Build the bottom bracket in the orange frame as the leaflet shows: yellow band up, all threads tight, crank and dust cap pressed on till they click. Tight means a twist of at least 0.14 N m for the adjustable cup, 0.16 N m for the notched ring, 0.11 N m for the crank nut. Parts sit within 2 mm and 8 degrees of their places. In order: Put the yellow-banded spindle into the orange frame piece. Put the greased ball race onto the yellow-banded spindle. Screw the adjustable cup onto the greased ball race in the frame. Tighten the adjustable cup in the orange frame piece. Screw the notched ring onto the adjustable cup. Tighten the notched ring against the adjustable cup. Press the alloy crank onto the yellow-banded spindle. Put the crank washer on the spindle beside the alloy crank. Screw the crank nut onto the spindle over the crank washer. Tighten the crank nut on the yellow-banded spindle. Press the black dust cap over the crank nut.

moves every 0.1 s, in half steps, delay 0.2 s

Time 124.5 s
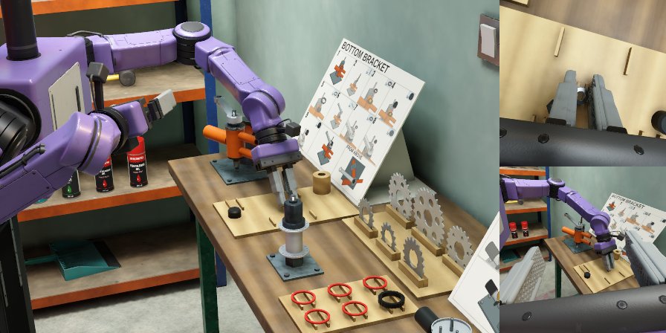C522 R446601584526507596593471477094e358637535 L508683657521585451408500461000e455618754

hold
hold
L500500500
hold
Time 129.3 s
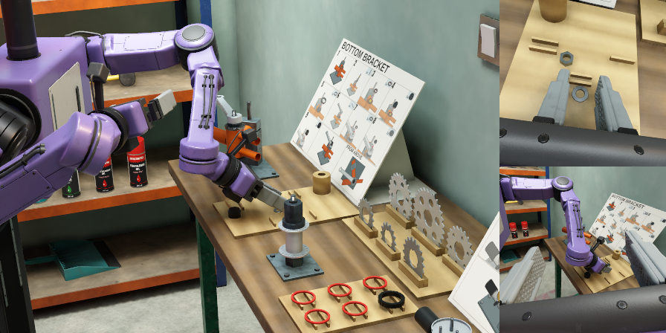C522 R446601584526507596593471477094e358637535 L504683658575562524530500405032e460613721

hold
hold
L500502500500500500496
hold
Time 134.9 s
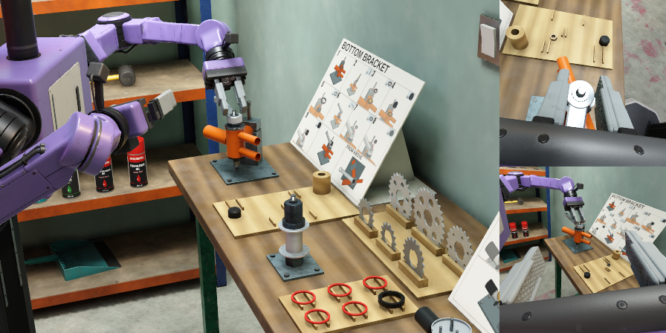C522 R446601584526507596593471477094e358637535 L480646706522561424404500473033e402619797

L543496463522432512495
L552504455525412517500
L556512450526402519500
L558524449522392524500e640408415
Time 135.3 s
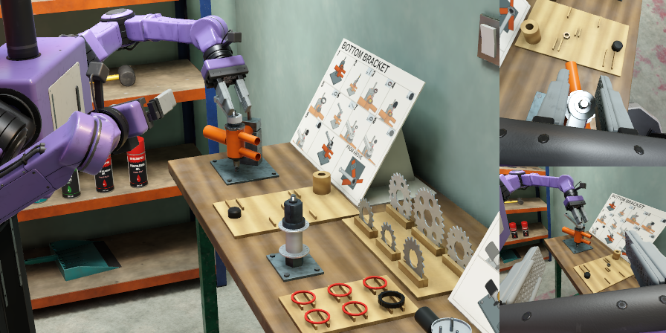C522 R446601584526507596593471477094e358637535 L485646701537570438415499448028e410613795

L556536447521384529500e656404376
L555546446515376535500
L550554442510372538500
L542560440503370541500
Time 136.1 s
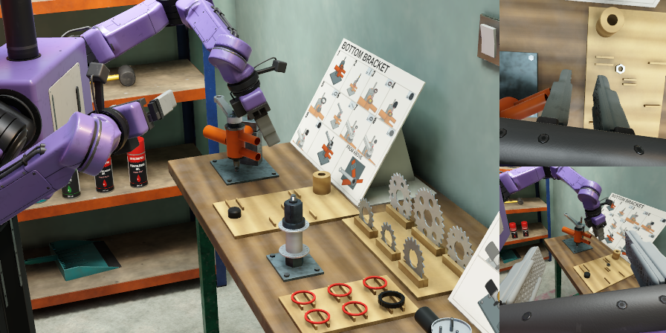C522 R446601584526507596593471477094e359637535 L503660683531594511536499407028e452595749

L533562434468384525500
L530552443470402517500
L524540459476428511500
L516526473484454505500
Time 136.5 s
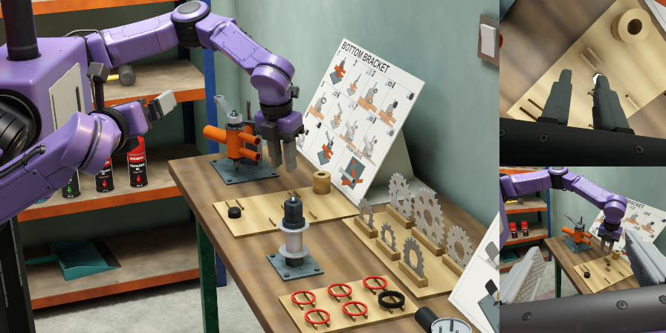C522 R447601584526507596593471477094e358637535 L508670673507599510585500447028e458604737

hold
hold
L502500499497498499500
hold
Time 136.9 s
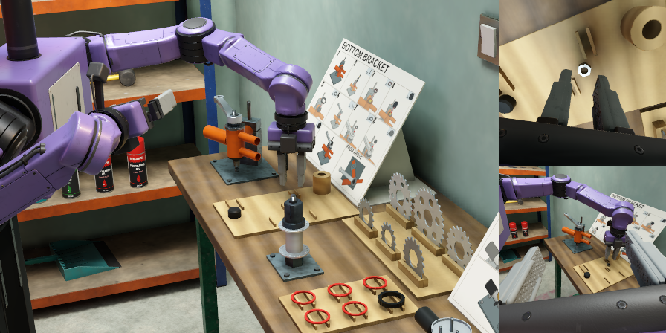C522 R446601584526507596593471477094e358637535 L511676667500600501598500479028e460611732

hold
L499508503
L498516501
L500532500
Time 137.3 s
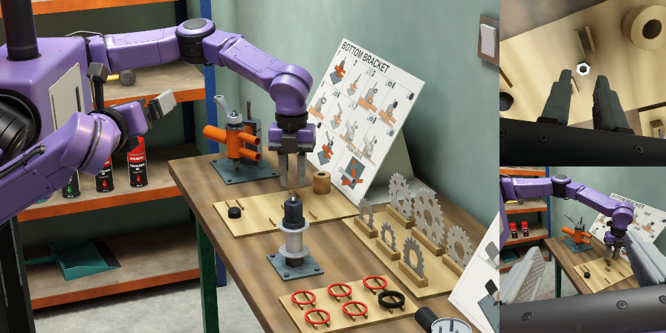C522 R446601584526507596593471477094e359637535 L511676667500600500598500480028e460611733

L501542502
L501546502500498500500
L501542502
L500528500
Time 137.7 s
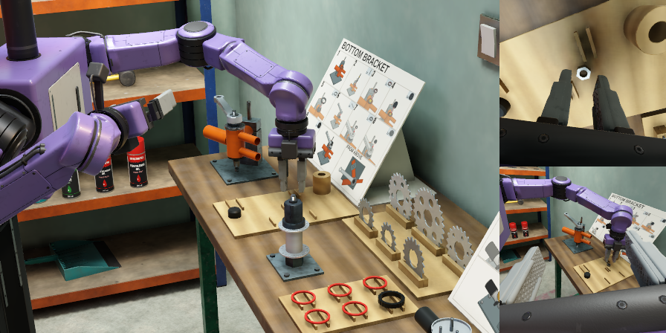C522 R446601584526507596593471477094e359637535 L511680667500600500598500480028e460614733

L500518500
hold
hold
hold
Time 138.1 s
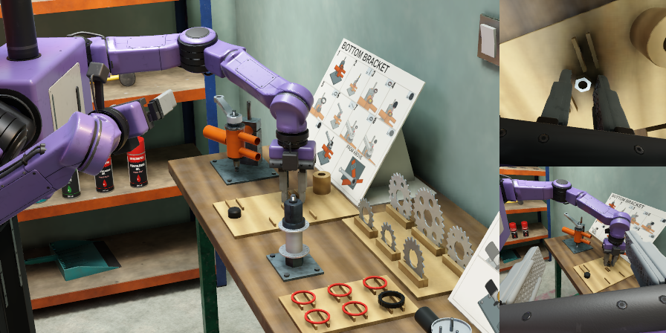C522 R446601584526507596593471477094e359637535 L511686667500600500598500481028e460617732

L498500501499500498473
hold
hold
L500500500500500500500
hold
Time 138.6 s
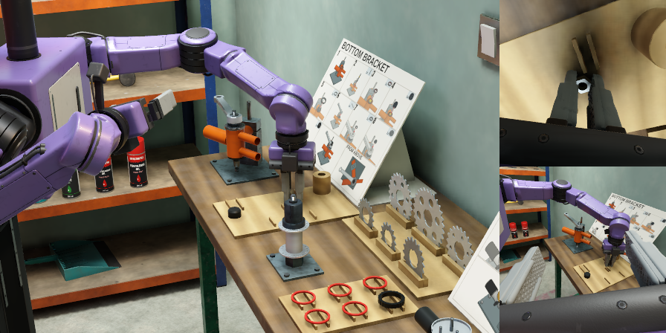C522 R446601584526507596593471477094e359637535 L511687667501600499598499480016e460617733

hold
hold
L498490504500498500500
L494478509500496500500
L485458521500488500500
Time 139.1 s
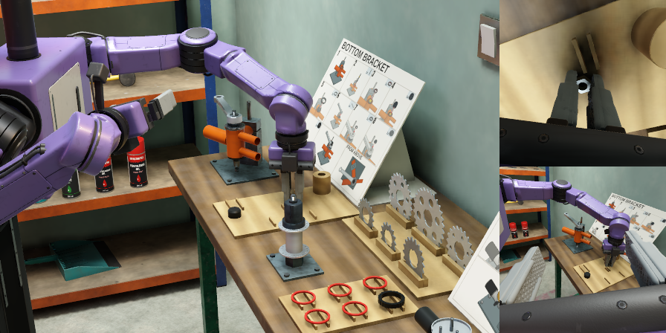C522 R446601584526507596593471477094e359637535 L511687667500600500598499481016e460617733

L472438534500480500500
L459420550500468500500
L450404563501460502500
L445398571499456503500
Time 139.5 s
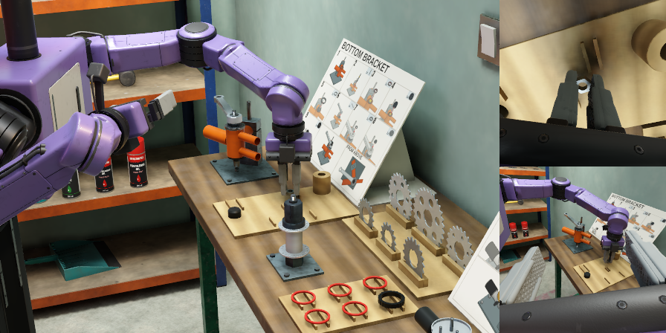C522 R447601584526507596593471477094e359637535 L509681670501600499599499486016e459614737

L444394572499454503500
L443396574499454503500
L440398577501454502500
L436406581502454503500
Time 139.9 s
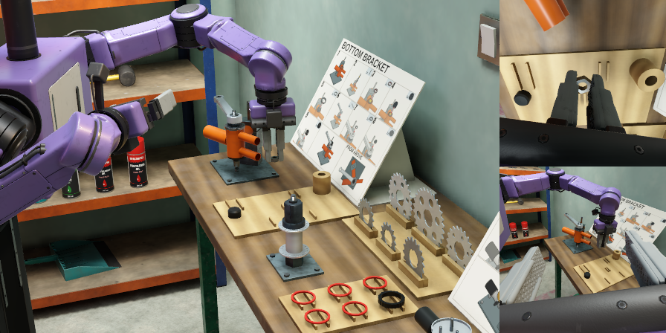C522 R446601584526507596593471477094e359637535 L501664681501600499599499510016e454605752

L433418585502454503500
L432442586502456503500
L436466581501460502500
L448488567501468502500
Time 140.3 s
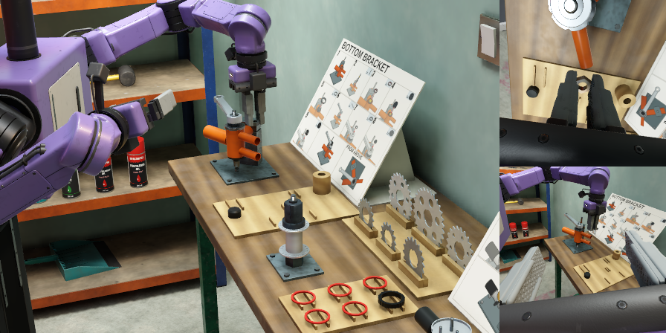C522 R446601584526507596593471477094e359637535 L490648694501600499593499537016e445599766

L462500548501478502500
L480504527501486502500
hold
hold
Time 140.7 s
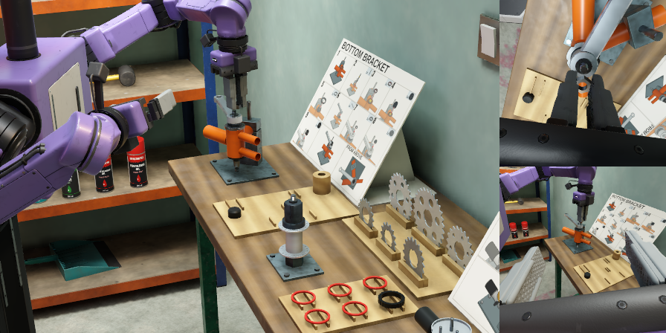C522 R446601584526507596593471477094e359637535 L481644706501600499584499555016e436600777

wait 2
L498500501
L498502501501502502500
L498506501
L500510500
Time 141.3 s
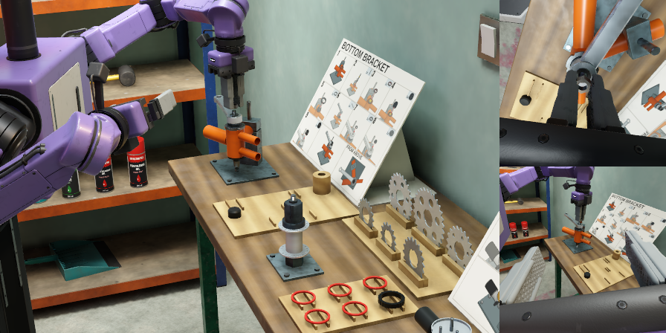C522 R446601584526507596593471477094e359637535 L480644708501600500582500557016e435600778

L500512500
L501514502
L499512503
L498508501
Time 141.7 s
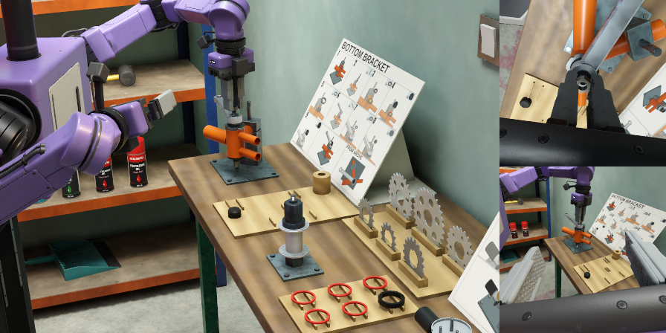C522 R446601584526507596593471477094e359637535 L480646708500600500583500556016e435600778

L500504500
hold
hold
hold
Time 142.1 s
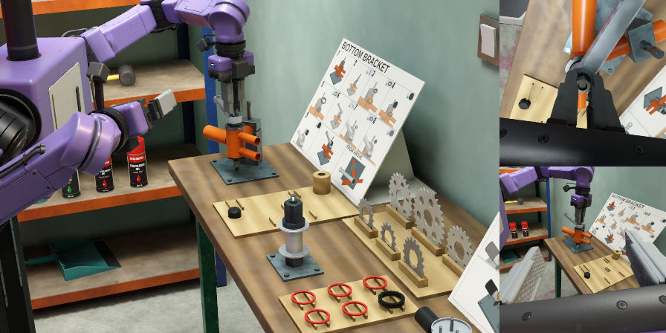C522 R446601584526507596593471477094e359637535 L480647708500600500583500556016e435601778

L500502500500548500500
L500502500500596500500
L500502500500632500500e498496501
L500502500500644500500
L500502500499646503500
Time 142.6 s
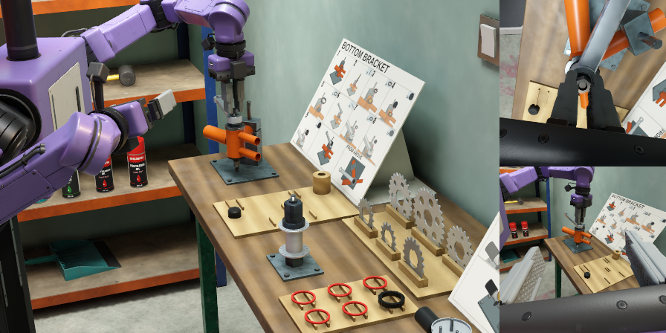C522 R446601584526507596593471477094e359637535 L480647708500600500596500527016e435600778

L500502500499648503500
L500502500501648502500
L500502500500648500500
L497502499501648502500
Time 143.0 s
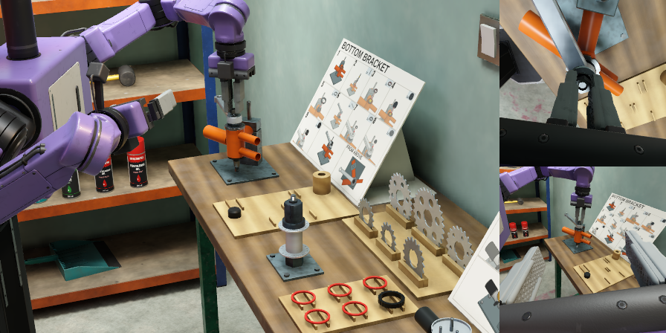C522 R446601584526507596593471477094e358637535 L480647708500600500589500454016e434599778

L498502501501648502500
L498502501501648502500
L498502501501646502500
L498502501501646502500
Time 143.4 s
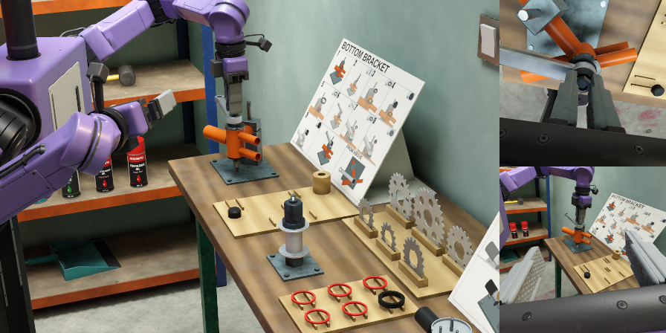C522 R446601584526507596593471477094e358637535 L480647708501600500522500402016e434597778

L498502501501648502500e499496498
L498502501501648502500
L498502501501648502500
L498502501501648502500
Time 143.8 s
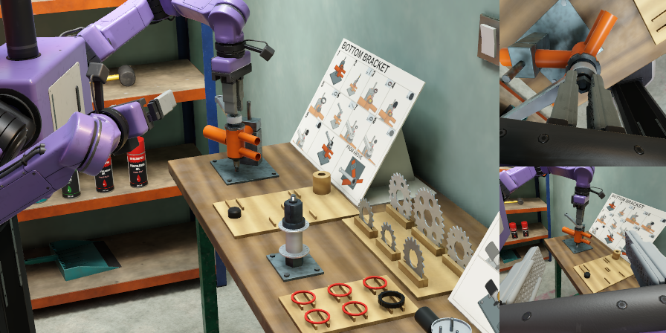C522 R446601584526507596593471477094e358637535 L480647707501600500440501420016e433595777

L498502501501648502500
L498502501499648503500
L498502501499648503500
L499500503499646503500
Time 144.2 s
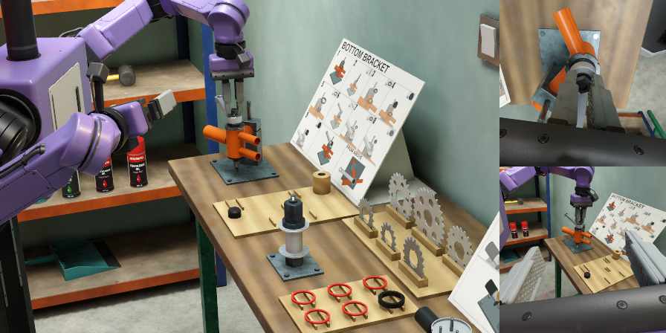C522 R446601584526507596593471477094e359637535 L480647707501600500400501495016e433593777

L499500503501646502500
L499500503501648502500
L499500503501640502500e500498500
L498500501501600502500
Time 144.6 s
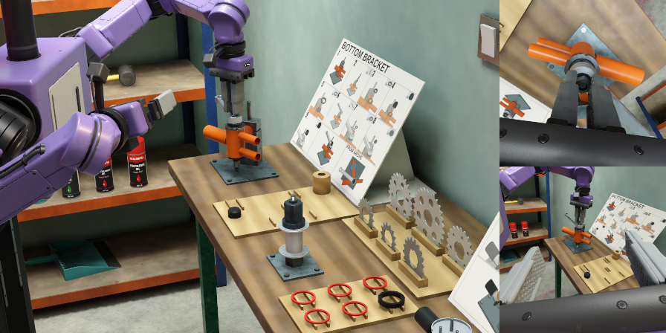C522 R446601584526507596593471477094e359637535 L480647707500600500431500573016e432592777

hold
L498500501500518500500
hold
hold
